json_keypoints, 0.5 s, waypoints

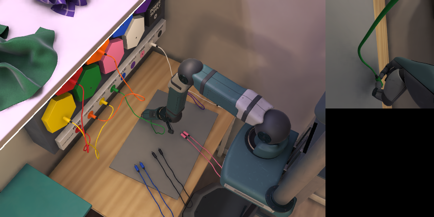R 608 -105 24, 27 -51 -82, 88 47 0, 2, tips 17 33 106, 19 57 108, 6 44 68. Base. Camera 95 682 1493, 27 -48 -83, -86 -51 1
{"arm": {"points": [575.8, -44.1, 121.9, 598.7, -110.1, 23.7, 618.1, -99.7, 23.8], "thumb": [17.4, 33.4, 106.4], "index": [18.7, 56.9, 107.8], "middle": [6.2, 44.0, 67.6]}, "base": [0.0, 0.0, 0.000]}

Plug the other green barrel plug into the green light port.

{"arm": {"points": [486.5, -39.0, 173.7, 508.2, -105.8, 75.9, 526.1, -96.5, 75.6], "thumb": [19.3, 48.8, 97.3], "index": [22.5, 41.4, 97.9], "middle": [6.2, 45.1, 63.1]}, "base": [0.1, 0.0, 0.000]}
